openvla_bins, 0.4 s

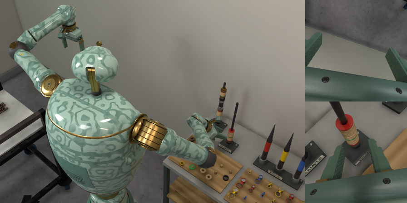R 371 173 1845, 75 34 56, 22 67 -71, 41. L -411 -276 1822, 1 72 69, -84 -37 40, 110. Base. Camera 1536, -1 -72 -69

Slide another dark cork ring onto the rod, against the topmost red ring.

99 186 114 128 128 128 95 128 128 128 128 128 128 255 128 128 128
